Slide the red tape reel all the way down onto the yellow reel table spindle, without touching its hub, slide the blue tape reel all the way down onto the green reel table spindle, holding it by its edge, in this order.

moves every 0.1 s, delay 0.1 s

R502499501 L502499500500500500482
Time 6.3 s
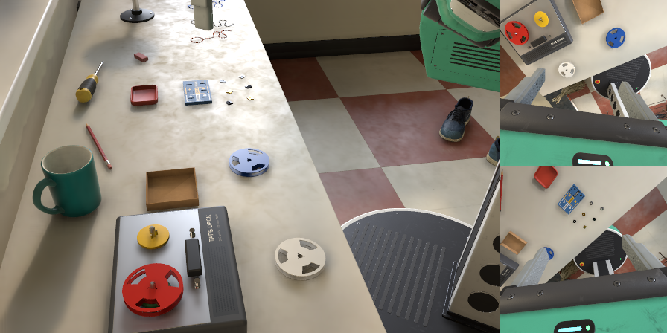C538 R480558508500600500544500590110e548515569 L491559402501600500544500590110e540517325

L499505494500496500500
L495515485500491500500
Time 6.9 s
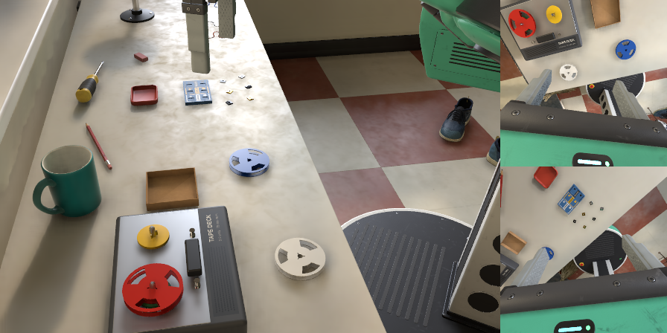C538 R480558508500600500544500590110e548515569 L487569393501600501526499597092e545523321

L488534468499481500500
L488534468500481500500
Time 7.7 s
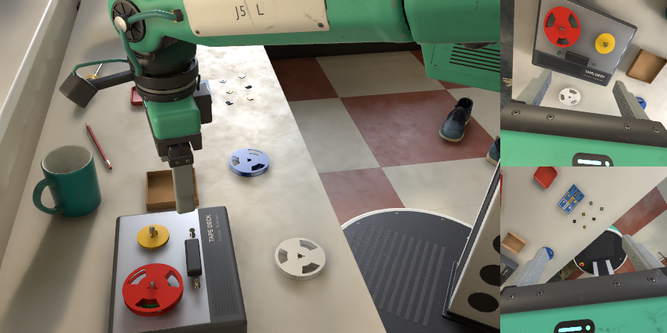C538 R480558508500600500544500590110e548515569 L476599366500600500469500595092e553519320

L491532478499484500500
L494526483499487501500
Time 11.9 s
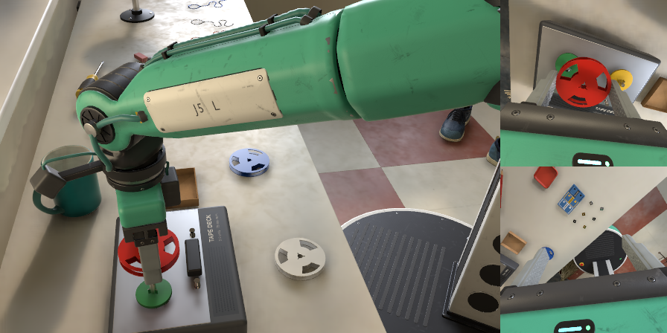C538 R480558508500600500544500590110e548515569 L466621356500600500476500597075e544528320

L499498514500519500500
L499498515500519500500
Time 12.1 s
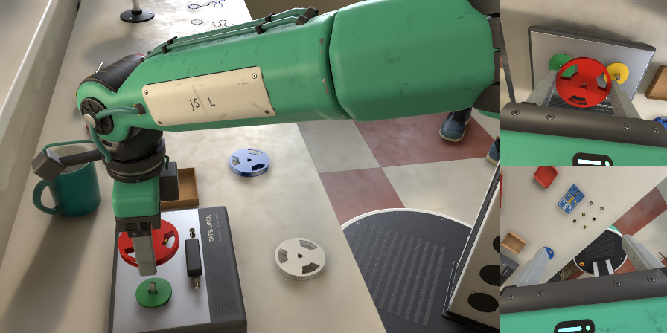C538 R480558508500600500544500590110e548515569 L466620358500600500486500599075e543529320

L499499515500518500500
L499500514500518501500
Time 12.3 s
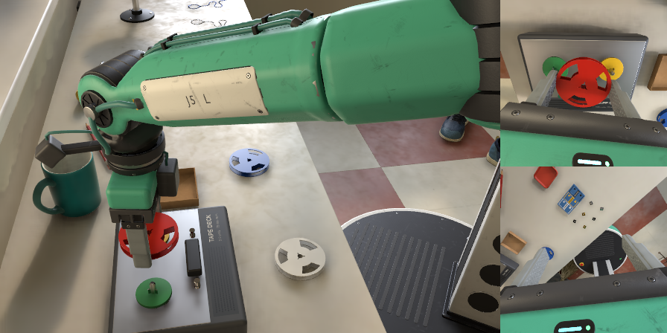C538 R480558508500600500544500590110e548515569 L465620362500600500504500600075e542531320

L499500514500519501500
L499500514500519500500
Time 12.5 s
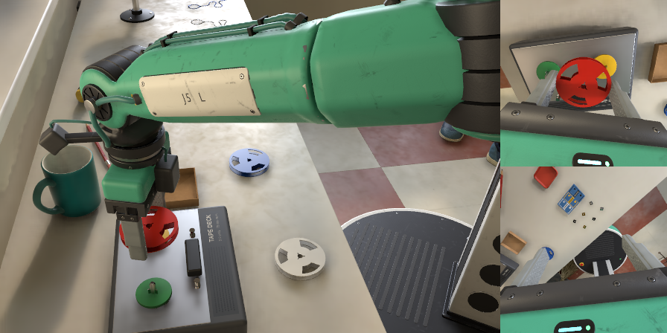C538 R480558508500600500544500590110e548515569 L465620365500600500517500598075e540533320

L499502514500519500500
L499504513500518500500
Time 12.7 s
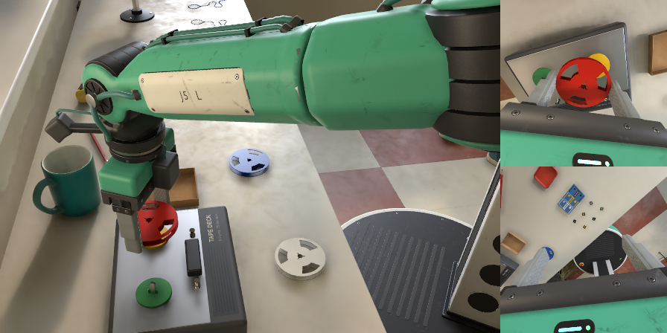C538 R480558508500600500544500590110e548515569 L465620367499600500528500596075e539535320

L500506511500517500500
L500507508499514500500
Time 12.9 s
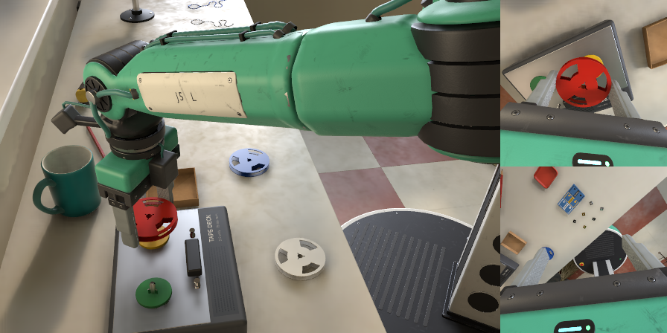C538 R480558508500600500544500590110e548515569 L464621370500600500541500591075e537537320

L501505505500508501500
L502502502500503500500
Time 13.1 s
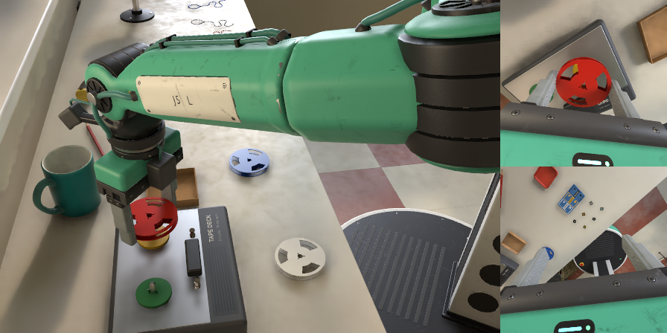C538 R480558508500600500544500590110e548515569 L464623373500600500554500584075e536539320

hold
L501498500
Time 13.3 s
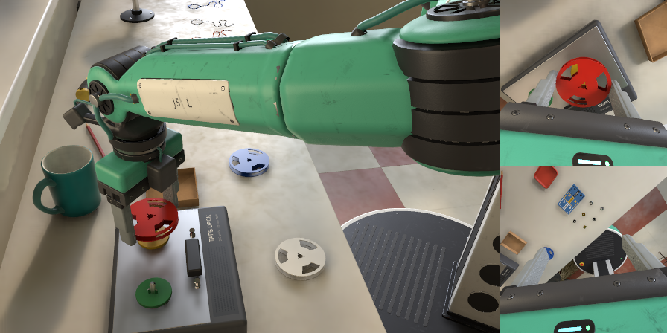C538 R480558508500600500544500590110e548515569 L464624373499600500556500583075e535539320

hold
L500501502
L500504503
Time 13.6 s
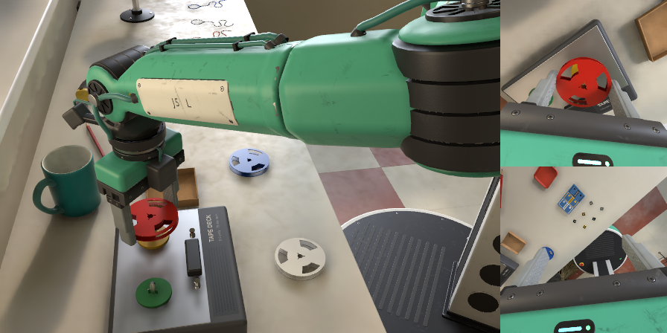C538 R480558508500600500544500590110e548515569 L464624373500600500556500583075e535539320

L500504502
L501503501
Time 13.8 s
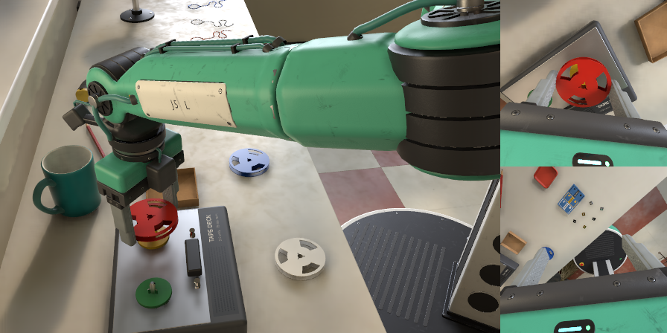C538 R480558508500600500544500590110e548515569 L464625374500600500556500583075e535540320

hold
hold
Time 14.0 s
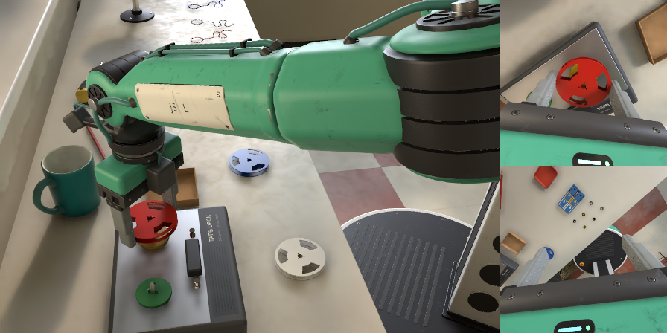C538 R480558508500600500544500590110e548515569 L463626374500600500556500583075e534540321

hold
L501499500
L501500500
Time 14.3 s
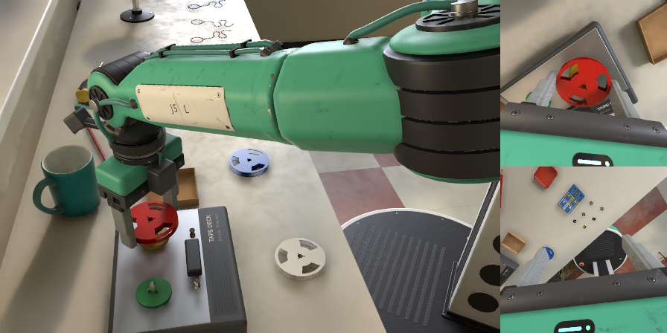C538 R480558508500600500544500590110e548515569 L464626374500600500556500583075e534540321

L501502500
L501503500
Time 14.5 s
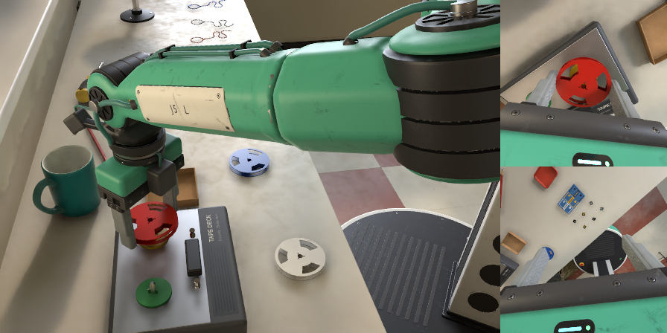C538 R480558508500600500544500590110e548515569 L464626374500600500556500583075e534541321

L501504500
L501504501
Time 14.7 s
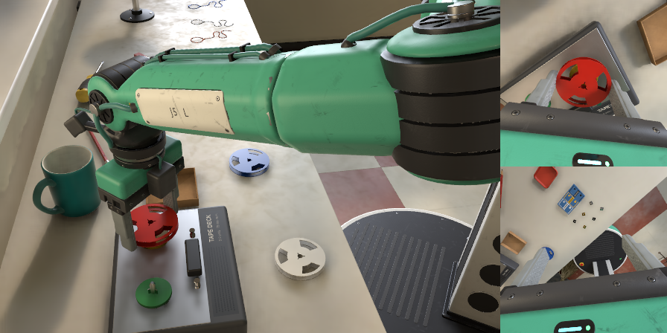C538 R480558508500600500544500590110e548515569 L464628374500600500556500583075e534541321

L501504501
L501505500
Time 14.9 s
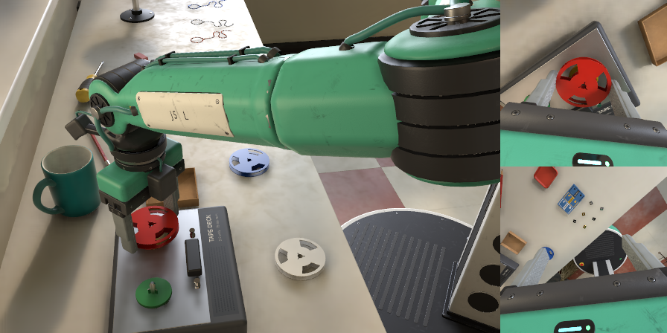C538 R480558508500600500544500590110e548515569 L464629374500600500556500583075e534541321

L501504500
L501503500
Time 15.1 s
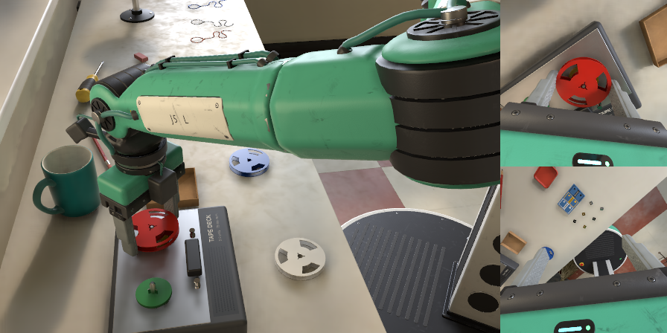C538 R480558508500600500544500590110e548515569 L464630374500600500556500583075e533542321

L501503500
L501503500
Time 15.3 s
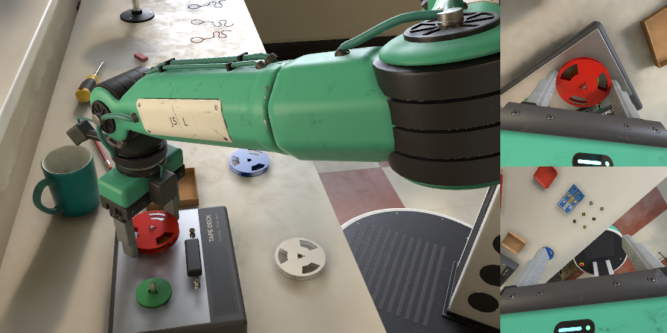C538 R480558508500600500544500590110e548515569 L464631374500600500556500583075e533542321

hold
L501500501
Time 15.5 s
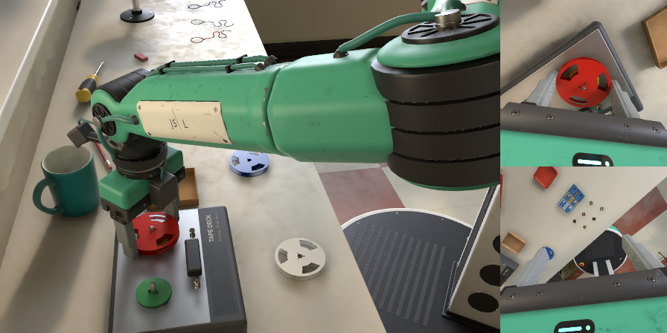C538 R480558508500600500544500590110e548515569 L464631374500600500556500583075e533542321

hold
hold
L501499500
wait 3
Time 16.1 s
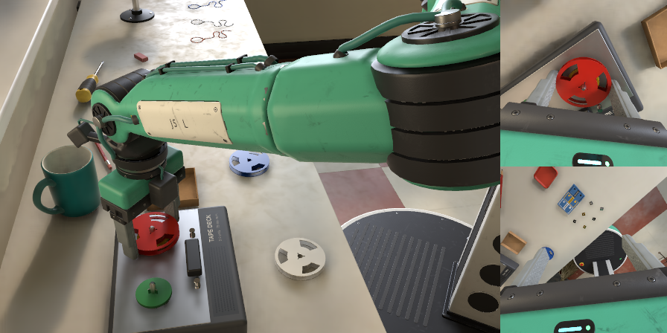C538 R480558508500600500544500590110e548515569 L464631374500600500556500583075e533542321

L501499500500500500517
hold
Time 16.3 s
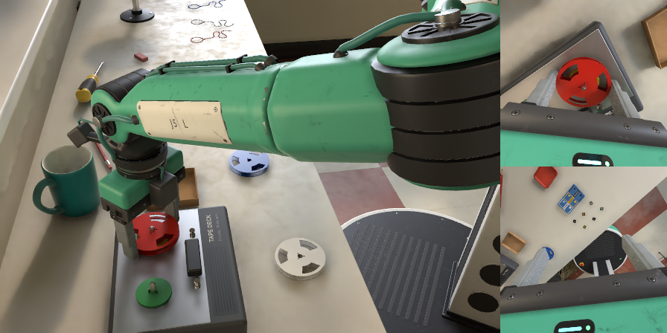C538 R480558508500600500544500590110e548515569 L464631374500600500556500583078e533542321

hold
hold
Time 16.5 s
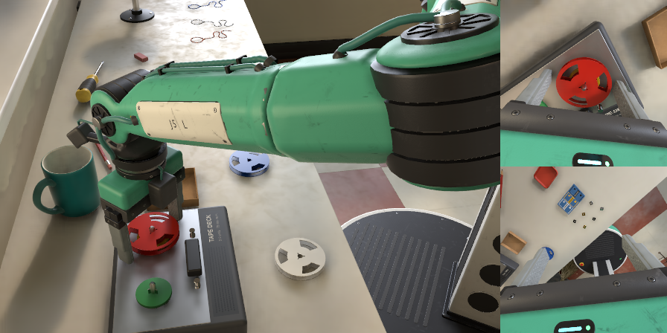C538 R480558508500600500544500590110e548515569 L464632373500600500556500583092e533542321

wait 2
L501495501
L501490501
L501484501
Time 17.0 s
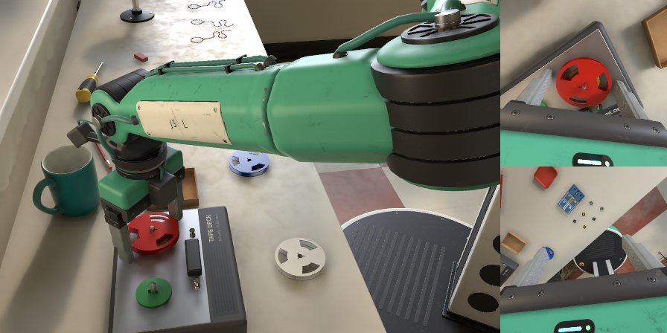C538 R480558508500600500544500590110e548515569 L464631374500600500556500583092e533542321

L503480502500499501500
L509482513500496501500
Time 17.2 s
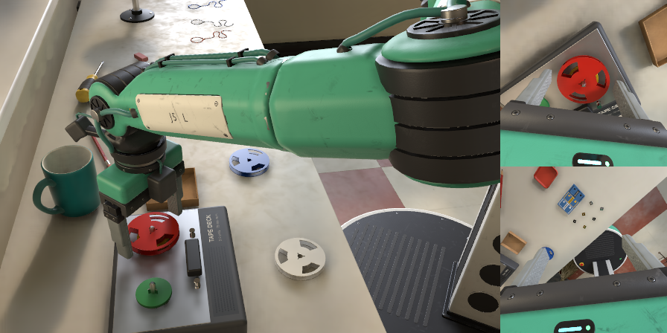C538 R480558508500600500544500590110e548515569 L463628374500600500556500583092e534541321

L516488527500491500500
L521494537500487500500
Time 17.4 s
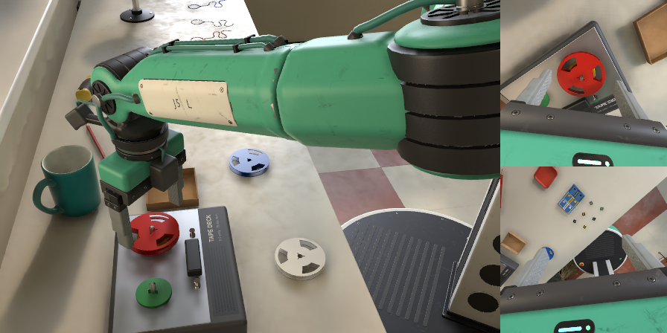C538 R480558508500600500544500590110e548515569 L465624376499600500554500584092e535540320

L524499543500485500500
L526503545500484500500
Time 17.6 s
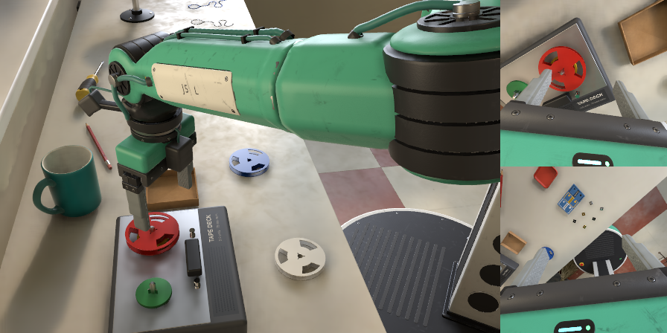C538 R480558508500600500544500590110e548515569 L469623383499600500546500589092e533541321

L526505545500483500500
L526506545501483500500
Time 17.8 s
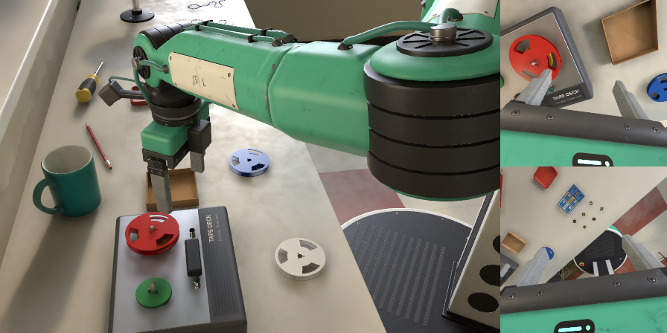C538 R480558508500600500544500590110e548515569 L473623390499600499538501593092e530546322

L526508545501483500500
L526509544500483500500
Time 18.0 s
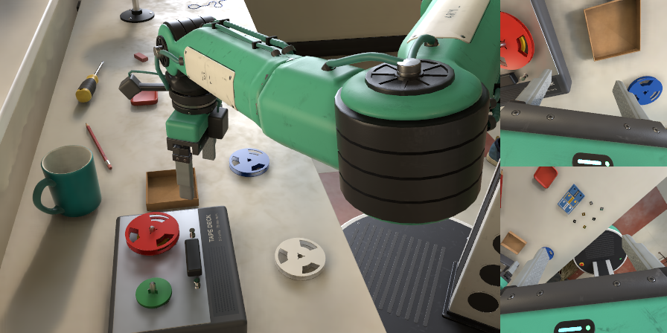C538 R480558508500600500544500590110e548515569 L480625402499600500523501597092e526553323

L525510544500483500500
L525512543501483500500
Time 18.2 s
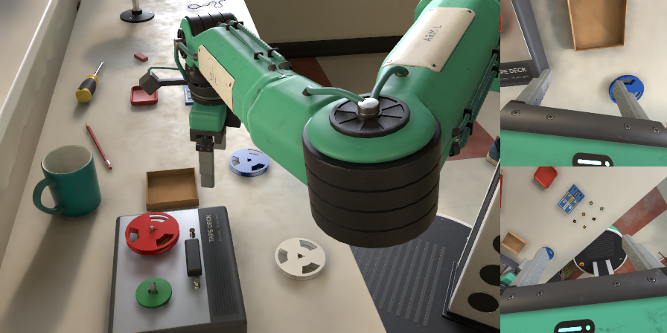C538 R480558508500600500544500590110e548515569 L485627412499600499510501599092e521563326

L524514541501484500500
L521516536501486500500e481541528
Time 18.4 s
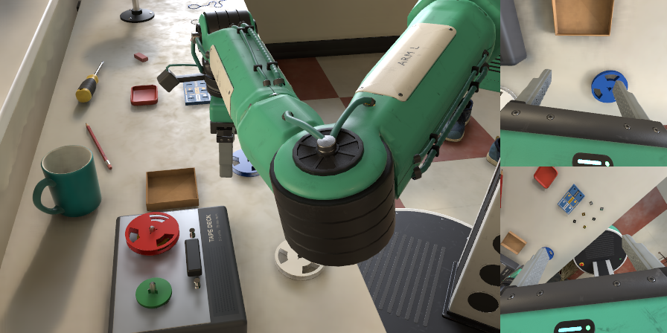C538 R480558508500600500544500590110e548515569 L489629419499600499501501600092e516574332

L517516530500488500500e484533525
L512516520500490500500e491525518
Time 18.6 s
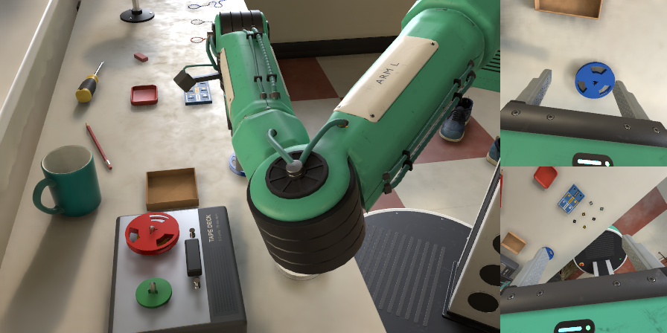C538 R480558508500600500544500590110e548515569 L495633429499600500487500599092e512583338

L508515512500493500500
L504509505500496500500
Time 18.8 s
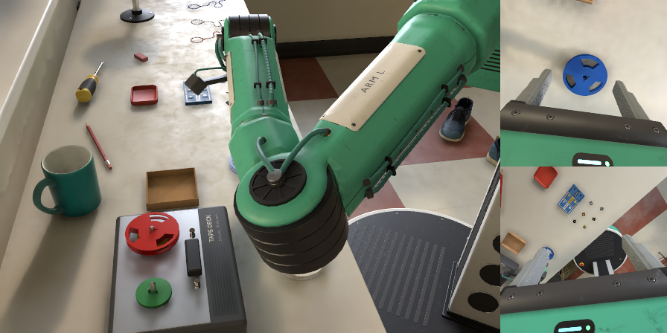C538 R480558508500600500544500590110e548515569 L497636433499600500481500598092e509588342

L502502502
hold
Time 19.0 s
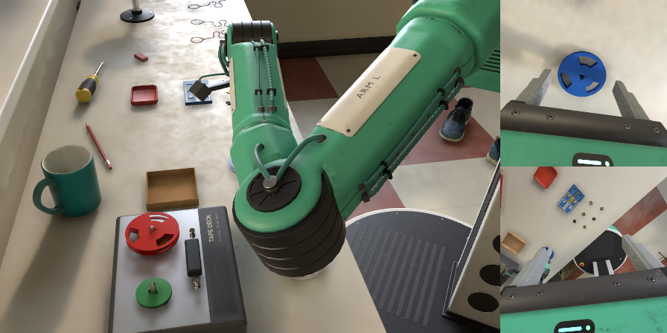C538 R480558508500600500544500590110e548515569 L498640435499600499476500597092e509591343

hold
L501506499501500500500
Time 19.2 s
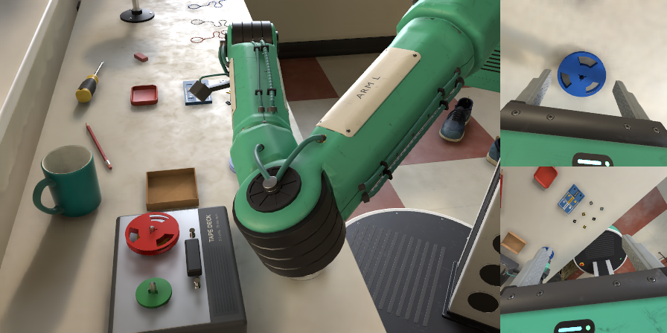C538 R480558508500600500544500590110e548515569 L498640435499600499476500597092e509591343

L500512497501500499500
L500513498
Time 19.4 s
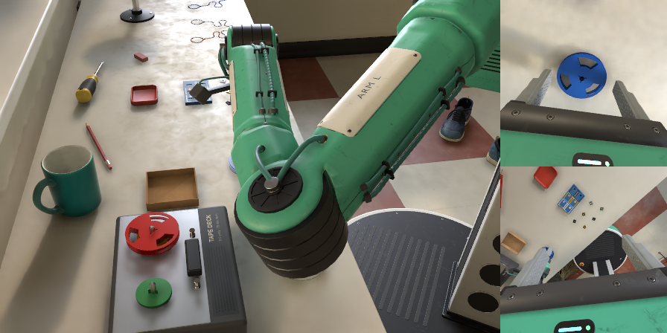C538 R480558508500600500544500590110e548515569 L498641435499600500476500597092e510591343

L501509500
L502505500
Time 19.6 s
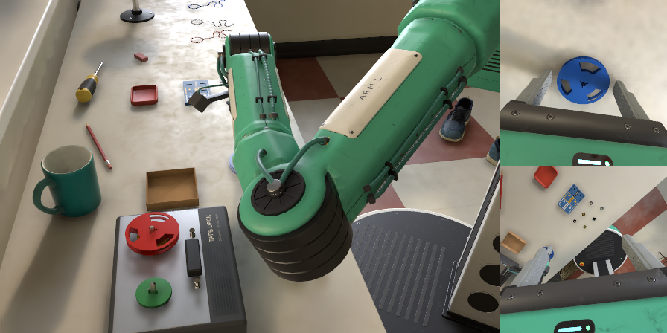C538 R480558508500600500544500590110e548515569 L498644434501600500476500597092e511591342

L501501500
L501500500500500500474
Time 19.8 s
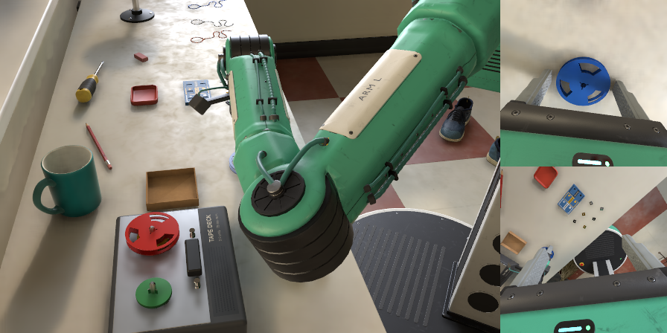C538 R480558508500600500544500590110e548515569 L498645434500600500476500597092e511591342

hold
hold
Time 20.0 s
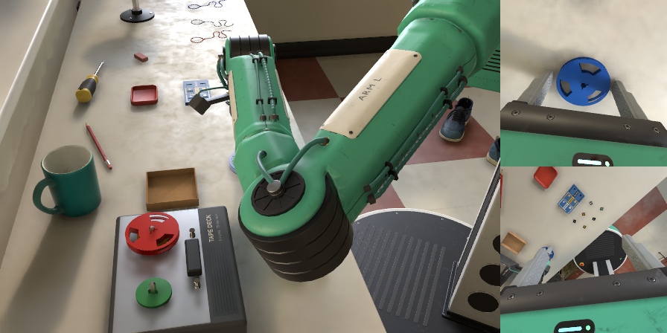C538 R480558508500600500544500590110e548515569 L498645434501600500476500597077e511591342

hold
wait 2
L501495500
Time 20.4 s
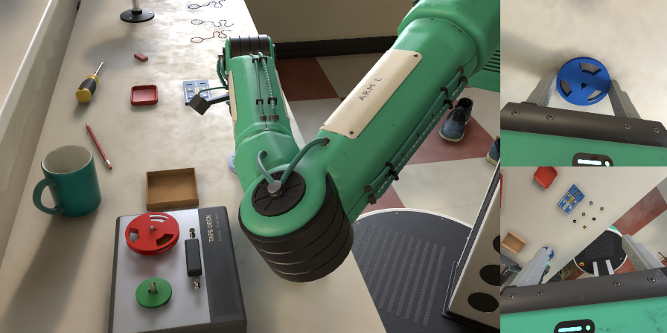C538 R480558508500600500544500590110e548515569 L498645434501600500476500597075e511591342

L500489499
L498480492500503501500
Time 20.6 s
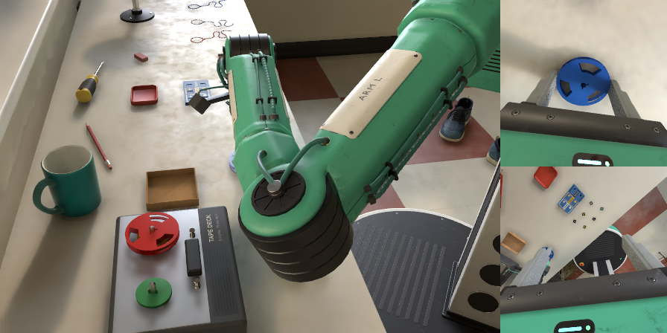C538 R480558508500600500544500590110e548515569 L498644434501600500476500597075e511591342

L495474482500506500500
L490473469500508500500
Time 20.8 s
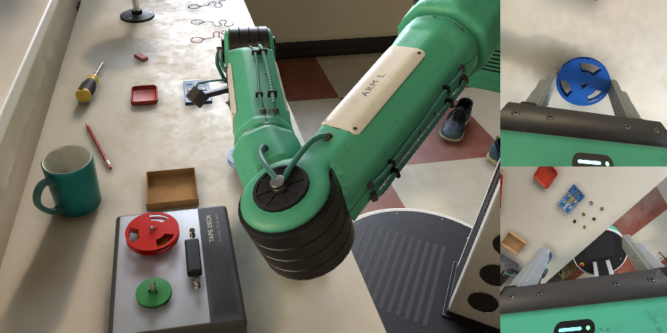C538 R480558508500600500544500590110e548515569 L497639431500600500479500598075e511589341

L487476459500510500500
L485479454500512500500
